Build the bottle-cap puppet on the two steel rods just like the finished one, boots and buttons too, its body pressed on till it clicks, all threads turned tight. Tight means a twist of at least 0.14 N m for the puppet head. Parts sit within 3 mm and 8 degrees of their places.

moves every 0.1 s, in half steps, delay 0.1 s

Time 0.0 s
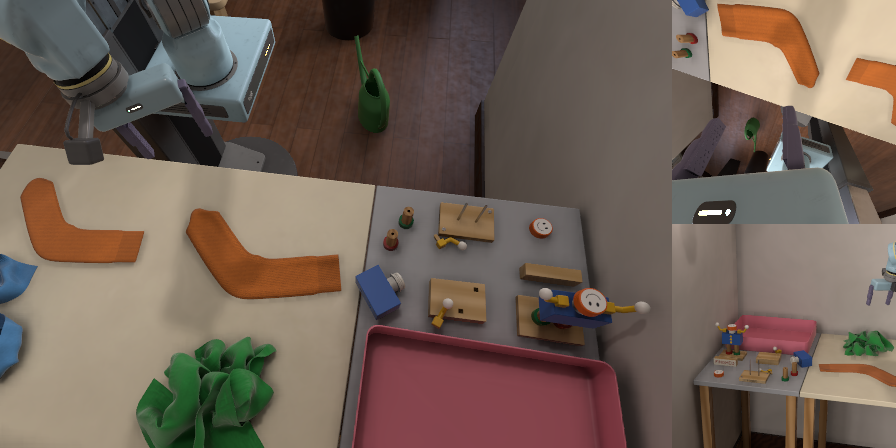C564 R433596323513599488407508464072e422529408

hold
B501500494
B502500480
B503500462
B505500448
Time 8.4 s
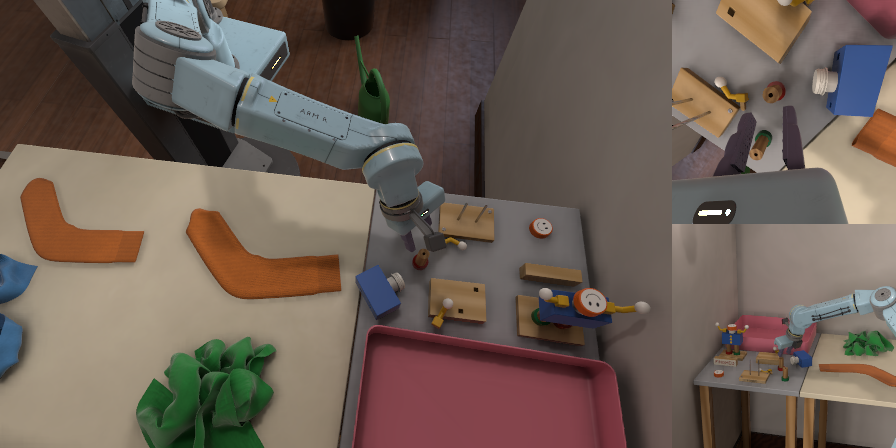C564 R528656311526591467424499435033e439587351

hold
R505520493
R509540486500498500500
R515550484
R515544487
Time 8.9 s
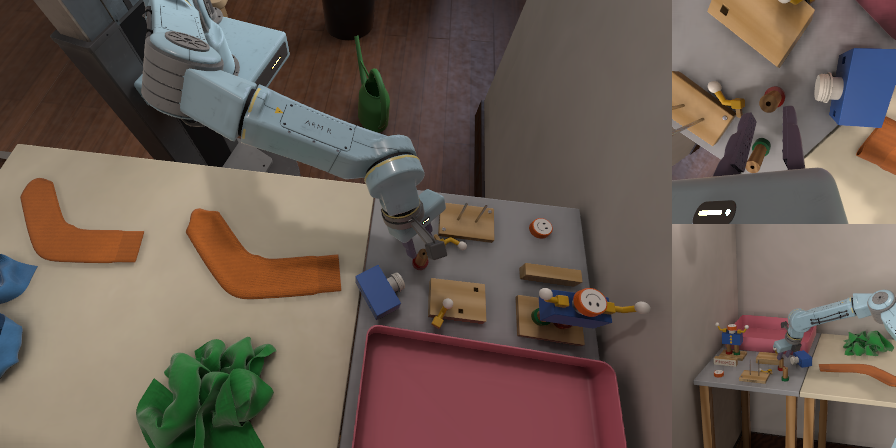C564 R529662309527591468424499435033e441590351

R513534494
R509518498
R506506500
R503500500
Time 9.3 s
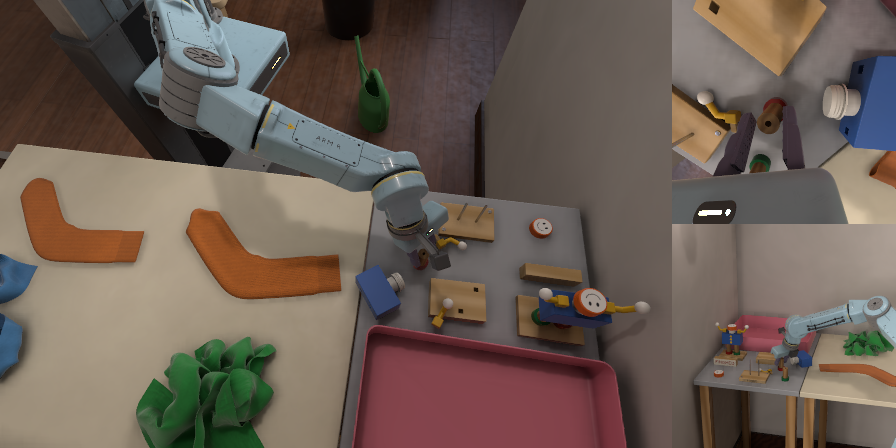C564 R531668308527591468424499435033e445596350

hold
R500498500500500500467
R500500500
hold
hold
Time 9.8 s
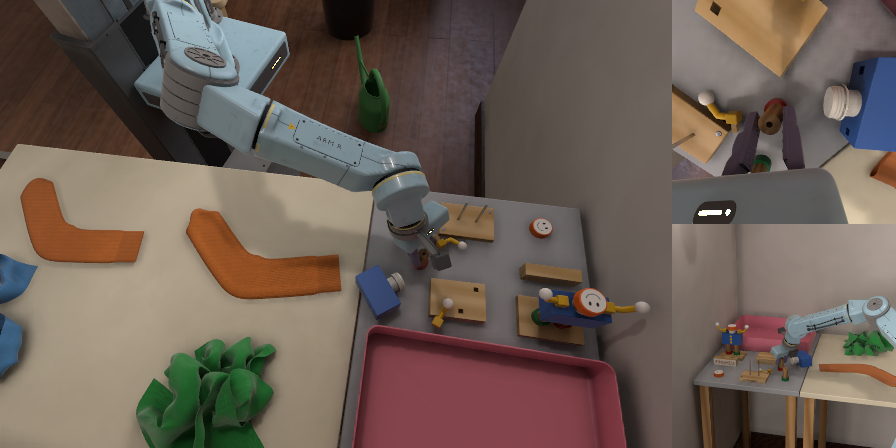C564 R532667308527591467424499435021e445596350

hold
hold
hold
hold
R504478502
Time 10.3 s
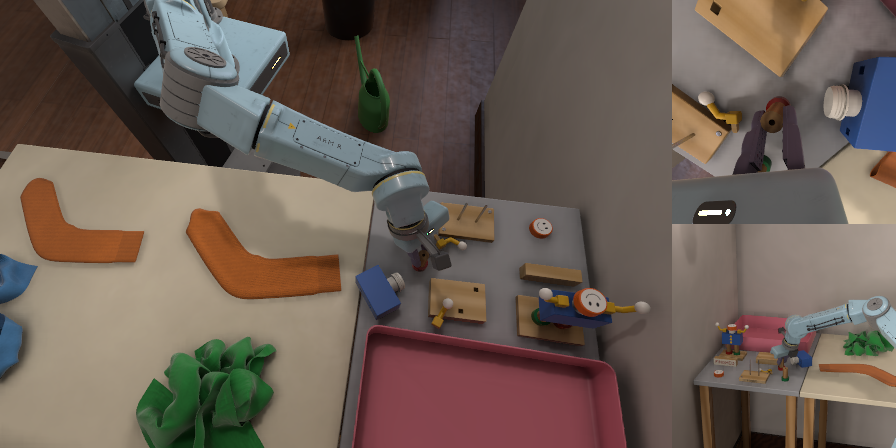C564 R532667308527591468424499435018e445596350

R512452508500496500500
R533430524500488500500e514476512
R558424539500482500500e530482518
R580426552500476500500e550490528
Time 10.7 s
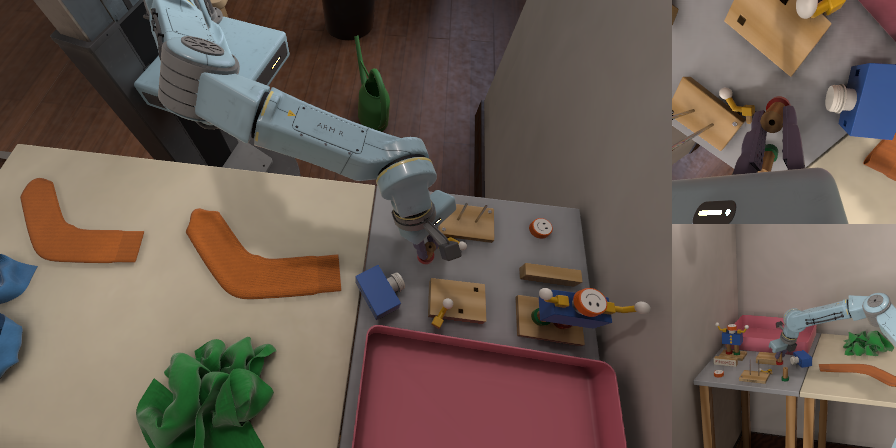C564 R535658310528591469427499431018e446592352

R591434561500470500500e562498532
R585458558500472500500e562510532
R577478552500474500500
R559494541500480500500
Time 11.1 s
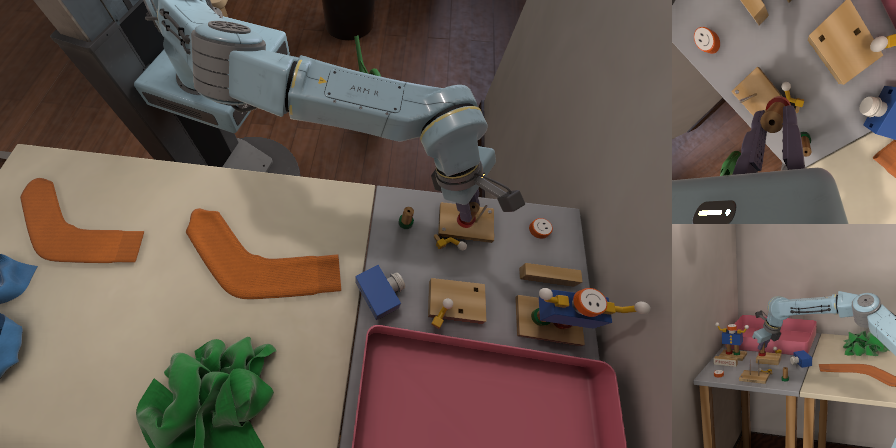C564 R553645323534591475442499418018e458592359

R538500527499488499500
R519502512499494499500
hold
hold
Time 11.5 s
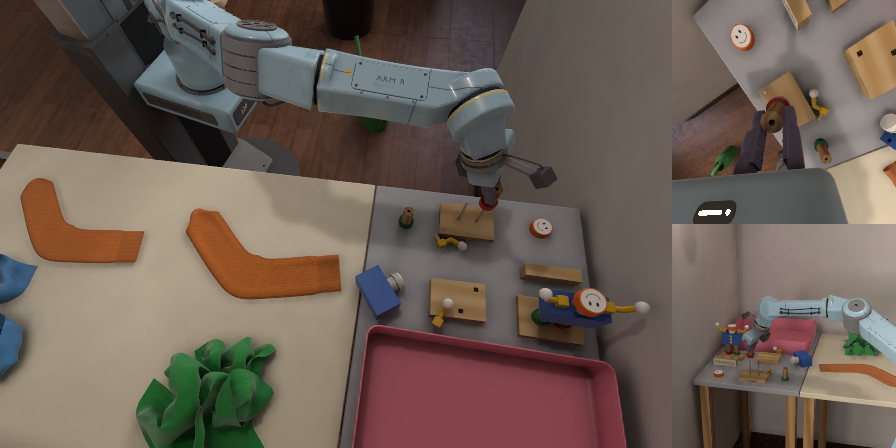C564 R563644329536591478451499413018e466595363

hold
R500500500
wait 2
R501504501
R501510501501500499500
R501514501
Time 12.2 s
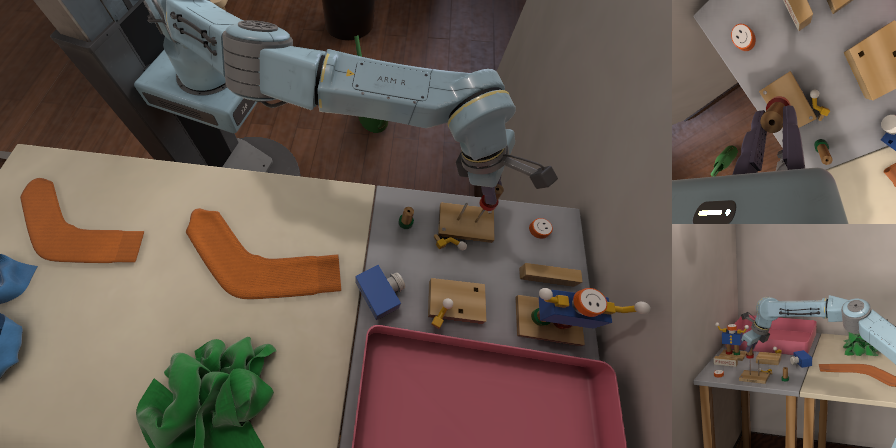C564 R563645329537591479452499413018e466595363

R500516500
R500522500
R499530499
R499544499
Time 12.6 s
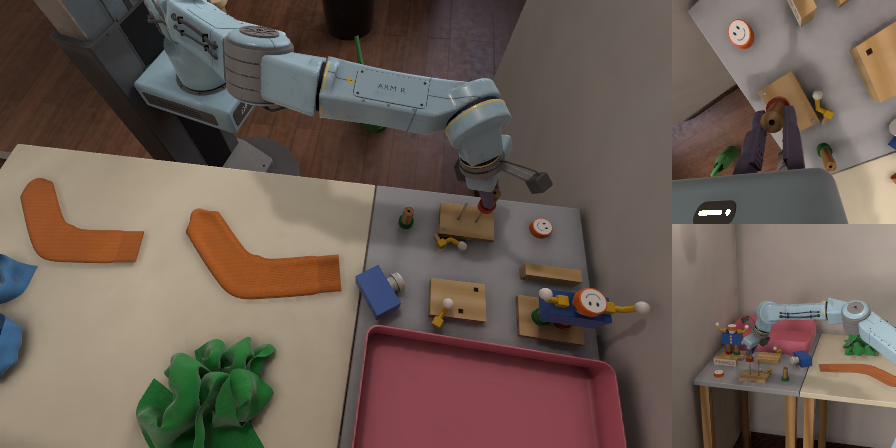C564 R563649329537591479452500413018e466597362

R499556499
R500556500
R500546500
R500532500
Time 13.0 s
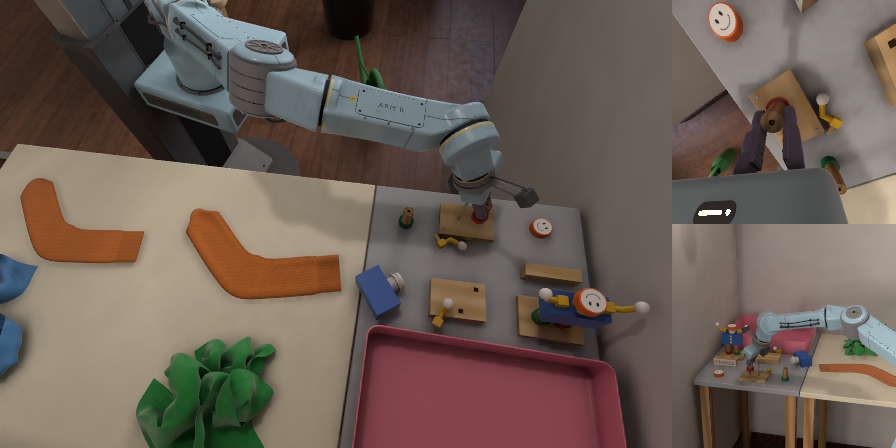C564 R563660329537591479452500413018e466602361

R500522500
R500510500
hold
hold
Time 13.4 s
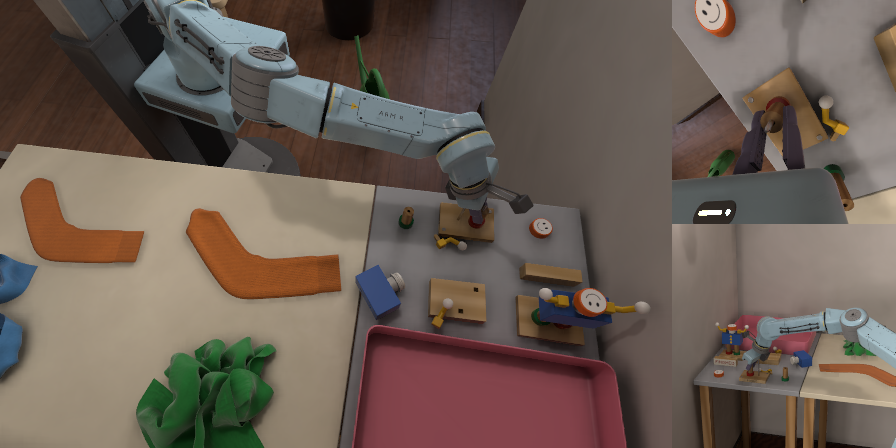C564 R563664329537590479452500413018e466604360

R499500499500500500514
hold
hold
R500500500
R497492500
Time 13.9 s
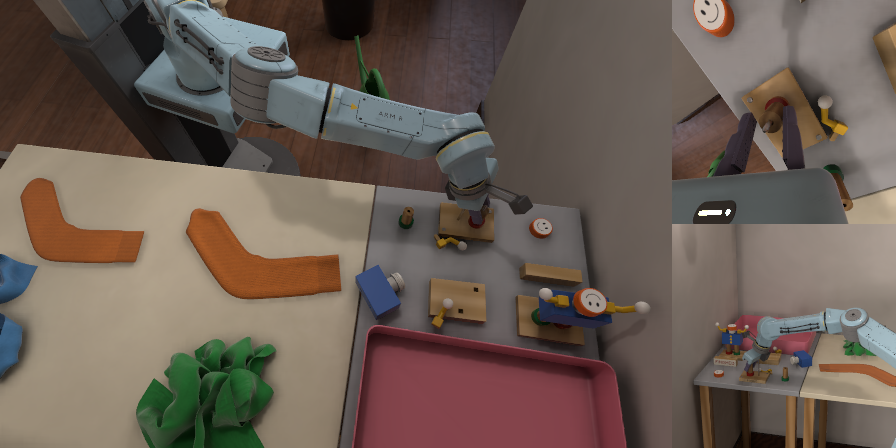C564 R563664329537591479452500413033e466604360

R489478502
R478458506
R473444512500502500500e464454490
R457452512499504499500e450448484
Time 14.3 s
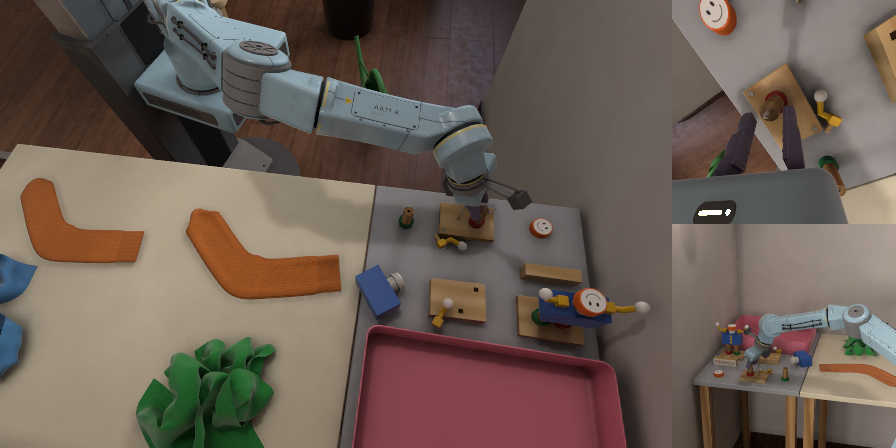C564 R560659330537590479452499412033e463600359

R434476511497508497500e432444479
R409500507496512496500e416440476
R393510508496514496500e407438482
R392512509497516494500e411440489
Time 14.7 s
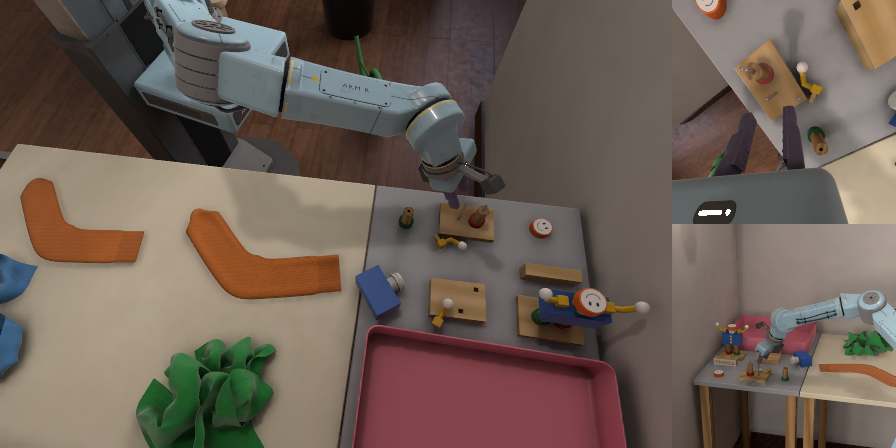C564 R546653332538589475446499416033e449588355

R403514510497514494500e427450497
R425512507497510497500e446464500
R447508505499508499500
R470504503
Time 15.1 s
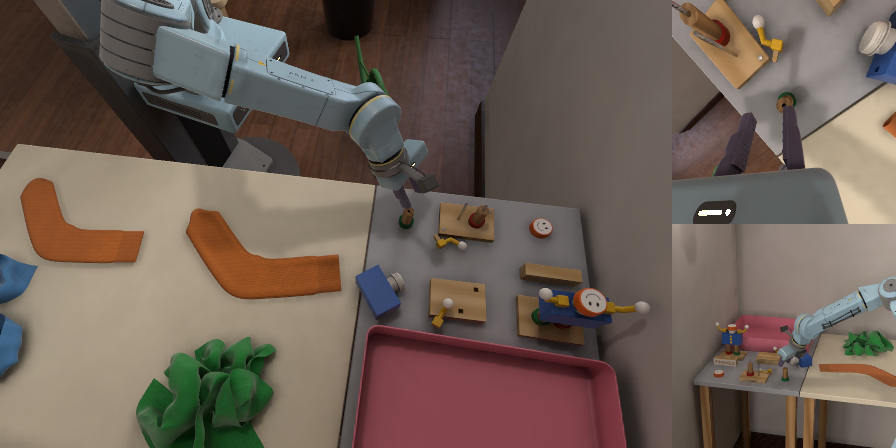C564 R525656333538587469438499421033e432577354

hold
R499500499500500500500
hold
hold
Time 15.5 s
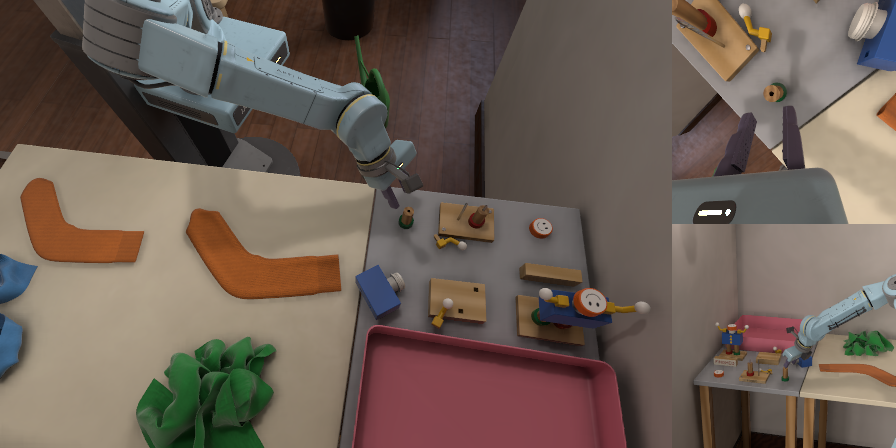C564 R521657334538587468437499423033e430575354

R500500500
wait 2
R499504499
R499508496
R505520490
R513530488
R515532489
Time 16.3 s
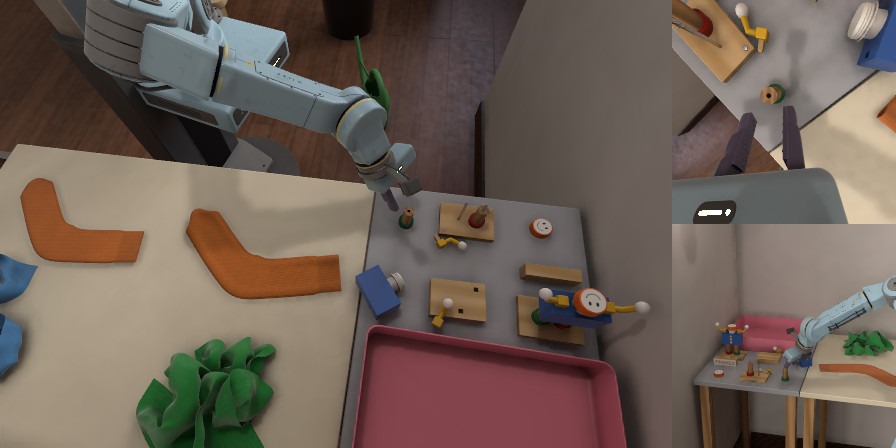C564 R522659333538587468437499423033e430576353

R510526491
R510524493e510526491
R513522496e512526492
R513518499
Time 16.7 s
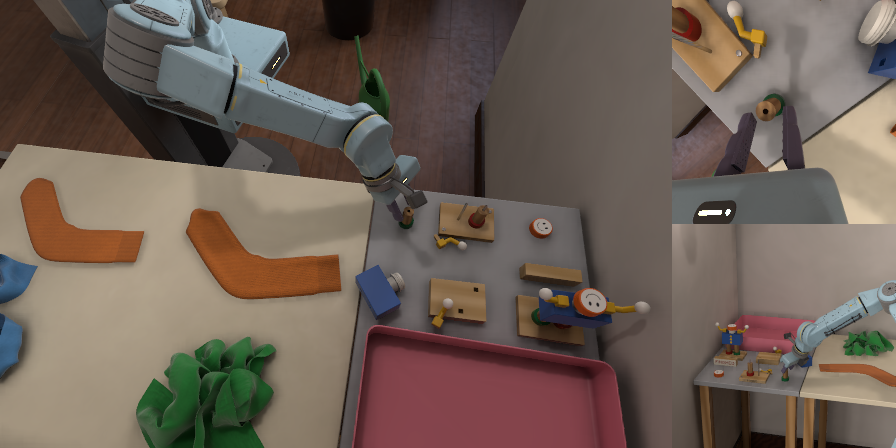C564 R524665331538587468437499423033e433582352

R508512500
R506504500
hold
hold
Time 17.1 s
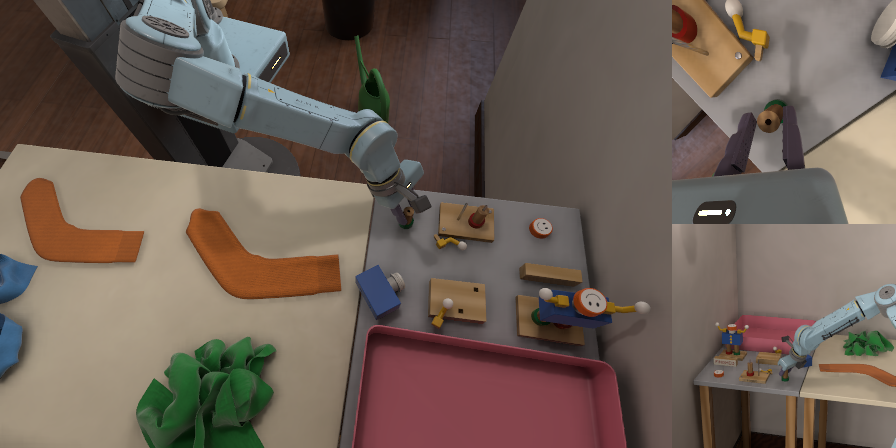C564 R527668330538587468437499423033e435585351

R500500500500502500467
hold
R500500500500500500500
hold
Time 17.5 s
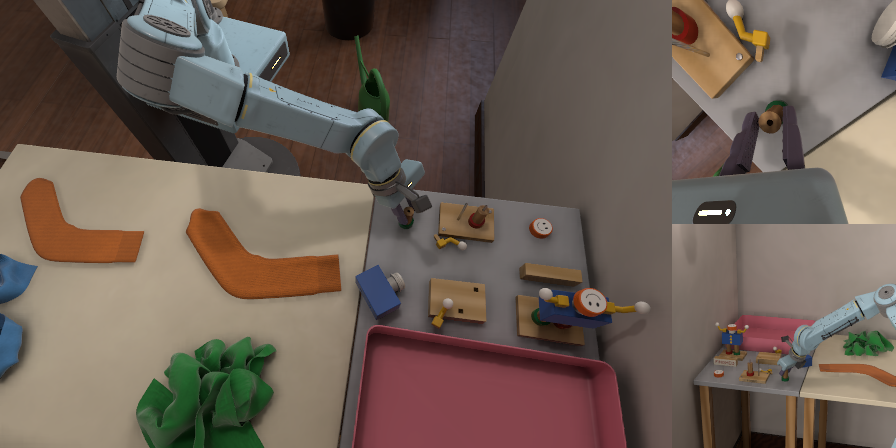C564 R527668331538587467436499423023e436584351

R500502500
hold
hold
hold
R501480501
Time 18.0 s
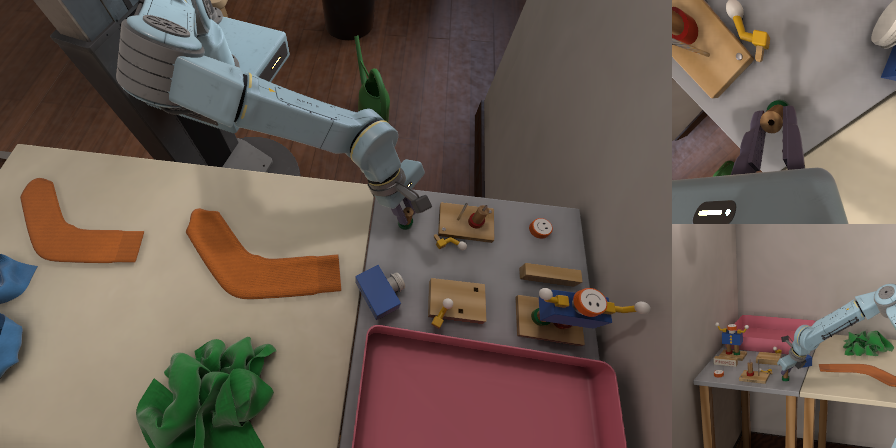C564 R527668330538587467436499423020e436584351

R508456500
R528434498e509476513
R551424499e526484517
R567420499
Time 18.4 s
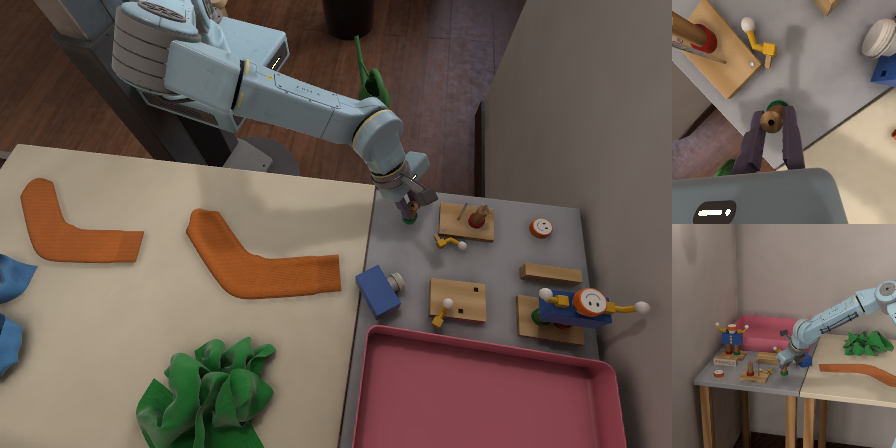C564 R529659330538587468436499423020e436581353

R576422501
R577446498
R571472497
R552496498
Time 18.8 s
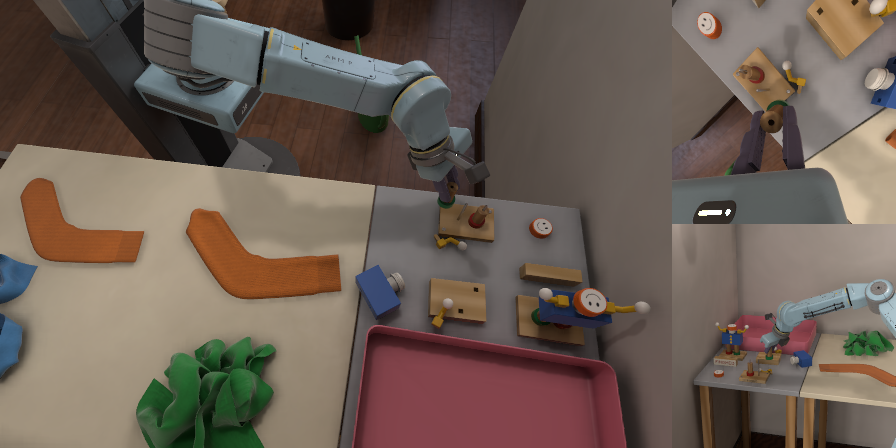C564 R545644330538587468436499423020e448579358

R534508499
R516510499
R506504500500498500500
hold
